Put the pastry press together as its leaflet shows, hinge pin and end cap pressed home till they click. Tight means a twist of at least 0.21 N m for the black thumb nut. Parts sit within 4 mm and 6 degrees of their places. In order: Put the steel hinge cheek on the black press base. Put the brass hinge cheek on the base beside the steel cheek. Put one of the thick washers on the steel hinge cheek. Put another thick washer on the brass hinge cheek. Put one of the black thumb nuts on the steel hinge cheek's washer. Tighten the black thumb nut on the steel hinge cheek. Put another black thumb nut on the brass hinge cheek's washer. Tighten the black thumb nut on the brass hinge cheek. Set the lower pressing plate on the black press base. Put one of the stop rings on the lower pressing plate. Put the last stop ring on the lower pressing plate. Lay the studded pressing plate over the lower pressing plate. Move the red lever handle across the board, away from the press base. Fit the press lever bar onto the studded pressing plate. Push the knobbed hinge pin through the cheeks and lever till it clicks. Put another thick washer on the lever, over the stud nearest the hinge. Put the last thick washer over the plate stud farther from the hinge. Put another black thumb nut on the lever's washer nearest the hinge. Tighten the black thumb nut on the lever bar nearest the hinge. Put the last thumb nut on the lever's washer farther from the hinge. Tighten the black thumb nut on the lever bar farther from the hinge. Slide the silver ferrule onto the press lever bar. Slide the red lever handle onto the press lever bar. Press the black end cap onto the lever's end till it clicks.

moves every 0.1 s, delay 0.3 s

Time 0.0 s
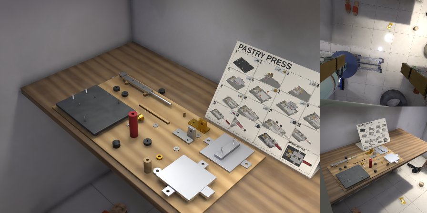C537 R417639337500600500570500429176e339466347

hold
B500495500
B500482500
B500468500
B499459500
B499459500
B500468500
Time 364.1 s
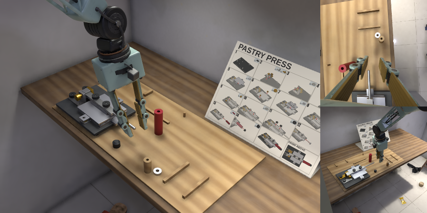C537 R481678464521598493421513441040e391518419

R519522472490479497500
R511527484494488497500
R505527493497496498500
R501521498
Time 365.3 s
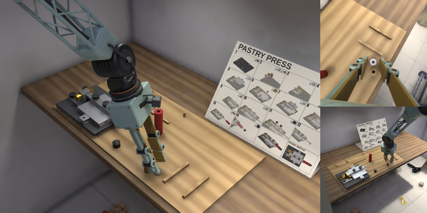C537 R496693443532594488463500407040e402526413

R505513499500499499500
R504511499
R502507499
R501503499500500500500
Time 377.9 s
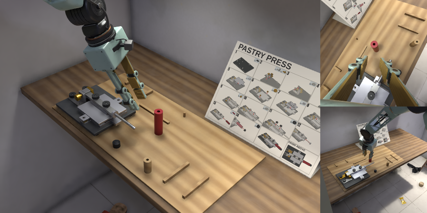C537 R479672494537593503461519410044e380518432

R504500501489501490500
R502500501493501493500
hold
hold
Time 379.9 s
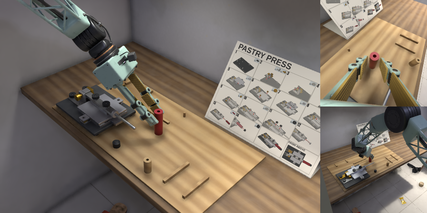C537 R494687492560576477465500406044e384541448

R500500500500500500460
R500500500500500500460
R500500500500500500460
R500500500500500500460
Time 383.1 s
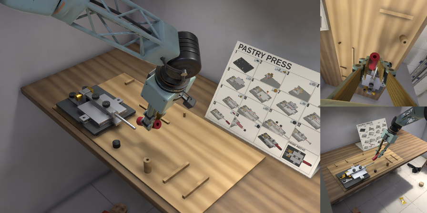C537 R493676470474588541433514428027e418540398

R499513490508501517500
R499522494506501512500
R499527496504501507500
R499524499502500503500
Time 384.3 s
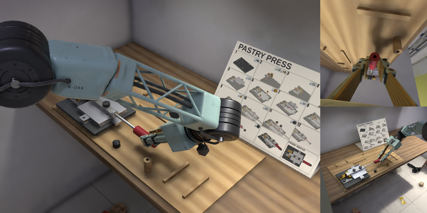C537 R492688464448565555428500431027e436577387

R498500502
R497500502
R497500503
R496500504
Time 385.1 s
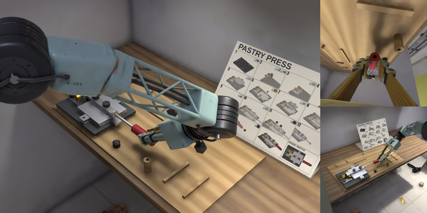C537 R490688465448565555428500431027e436576388

hold
hold
R498500502
R495500505
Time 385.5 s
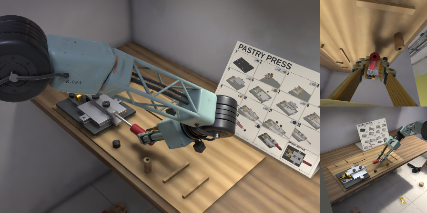C537 R490688466448565554428500430027e435575389

R491500510
R487499514
R485499517
R484499517
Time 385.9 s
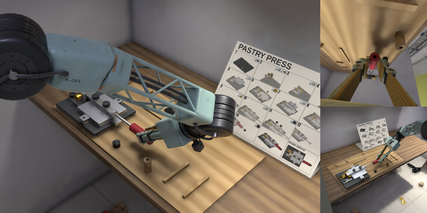C537 R488688468448565555428500431027e435575389

R482500518
R482500518
R484499517
R487499515
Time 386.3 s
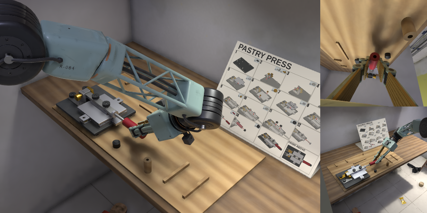C537 R482688474448565555428500431027e432570394

R489500511
R493500507
R496499504
R497500503
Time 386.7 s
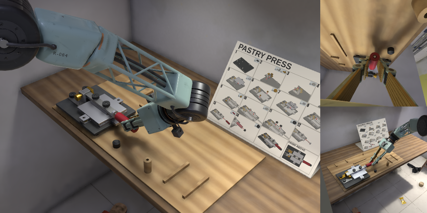C537 R475688482448566554428500430027e429566399

hold
hold
hold
hold
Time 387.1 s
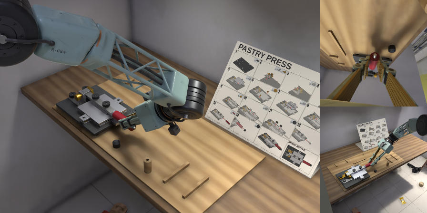C537 R473688484448566554428500431027e428565401

R500500500500500500511
hold
hold
hold
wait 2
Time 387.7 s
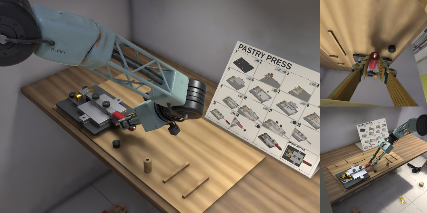C537 R473688484448566554428500430037e428565401

hold
hold
R500491500
R500483500
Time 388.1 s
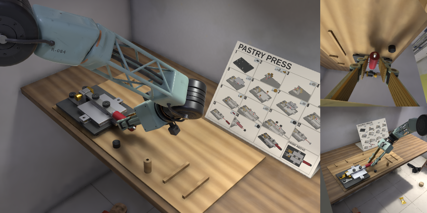C537 R473688484448566554428500430039e428565401

R499476500500500499500
R499475500499499497500
R497482498498496493500
R495491496497494487500
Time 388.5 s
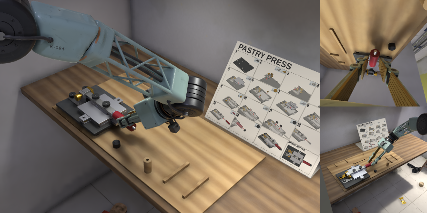C537 R473685484448565555428500431039e427562400

R493498494496492482500
R491498492494489478500
R492500492492487476500
R491500492490487476500
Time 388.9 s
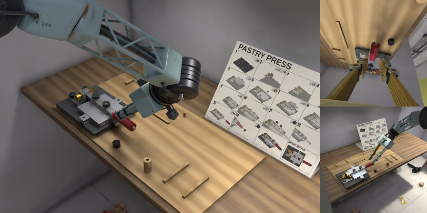C537 R472677483451570552430505428039e422550401

R491500491489486476500
R490499492488485477500
R491500492486485478500
R491502492485485479500
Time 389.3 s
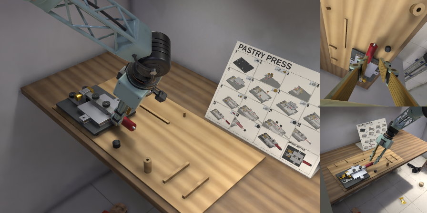C537 R468677480471588539450521416039e409530405

R491509493484485480500
R491516493484486482500
R492523495486488485500
R494526496488490488500
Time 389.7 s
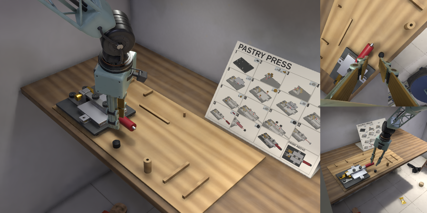C537 R464678476495598521476519405039e395516411

R497523498492494492500
R498515500495498496500
R500506499
R500503500
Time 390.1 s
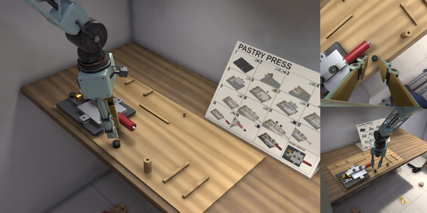C537 R461687473514599504498504400039e387515421

hold
hold
hold
hold
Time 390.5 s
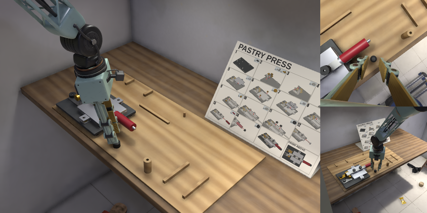C537 R460691473517599500500500400039e386517424

hold
R500502500
R501505500
R502509501
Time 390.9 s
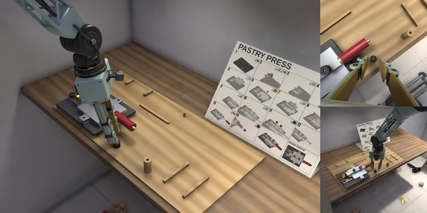C537 R460691473517598500500500400039e386517424

R503512501
R503514500500499499500
R503514500
R501510500
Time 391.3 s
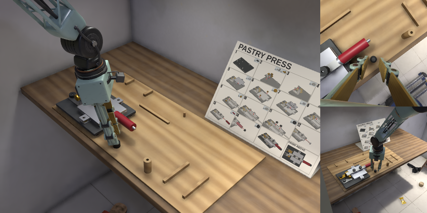C537 R461693473517599500500500400039e387519425

R501506500
hold
hold
R500500500
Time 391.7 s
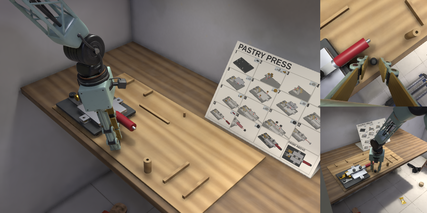C537 R462698473518598500500500400039e389523427

R500500500500500500462
hold
hold
hold
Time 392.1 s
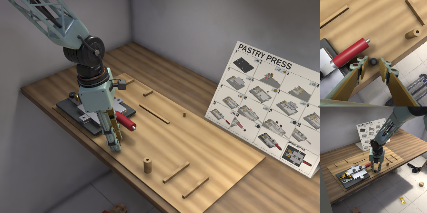C537 R462699473518598500500500400039e390523427

hold
hold
hold
hold
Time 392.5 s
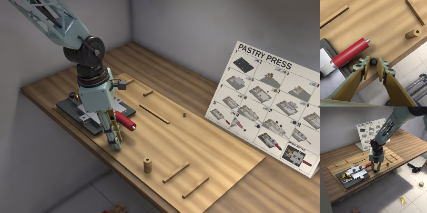C537 R462699473518598500500500400025e390523427

hold
hold
hold
R500492500501500501500
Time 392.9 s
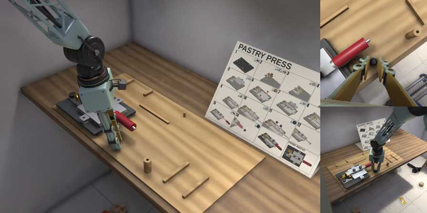C537 R462699473518598500500500400025e390523427

R501483500501501502500
R503478500504503504500
R505478500507505507500
R507476499511506511500
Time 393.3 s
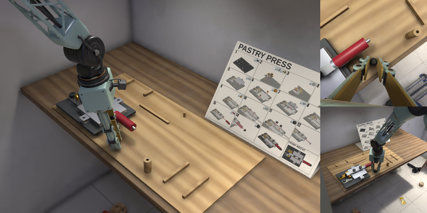C537 R462698473518598500500500400025e389522426

R509472499513507514500
R510475499515508516500
R510482500515509518500
R511490500516509518500
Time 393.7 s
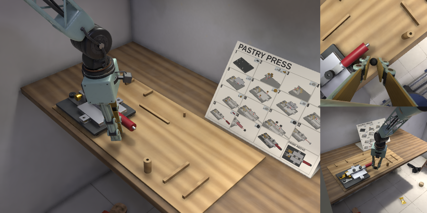C537 R464688473510599508493508401025e391517419

R511496500515509519500
R511499500515509519500
R511501500515508520500
R511500499514508520500
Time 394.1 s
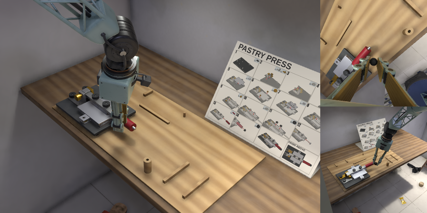C537 R468679473490596526476523406025e400519407

R511500499513508521500
R511500499512507521500
R511501499512507522500
R510501499512506522500
